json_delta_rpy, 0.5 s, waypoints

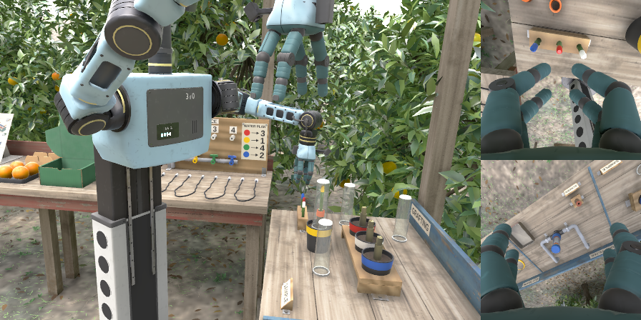R 556 -173 555, 0 0 -100, 0 100 0, 112, tips 19 -66 131, 19 66 131, -19 66 131, -19 -66 131. L 220 518 179, -6 -5 -100, 62 -78 0, 23, tips 18 20 131, 19 -19 131, -19 -20 131, -19 19 131. Base. Camera 844 -669 592, -59 77 -25, 79 62 3

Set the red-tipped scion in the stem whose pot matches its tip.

{"right": {"position": {"x": 0.6, "y": 0.2, "z": -0.2}, "rotation": {"roll": 0.1, "pitch": -0.1, "yaw": 0.0}}, "left": {"position": {"x": -8.1, "y": 1.7, "z": -78.3}, "rotation": {"roll": 0.5, "pitch": -0.2, "yaw": -8.0}, "grip": 0.23, "thumb": {"thumb_x": 0.0, "thumb_y": 0.9, "thumb_z": 0.0}, "index": {"index_x": 0.0, "index_y": -1.5, "index_z": -0.1}, "middle": {"middle_x": 0.0, "middle_y": -1.8, "middle_z": -0.1}, "ring": {"ring_x": 0.0, "ring_y": 1.6, "ring_z": -0.1}}, "base": {"forward": -0.1, "left": 0.0, "turn_left": 0.0}}
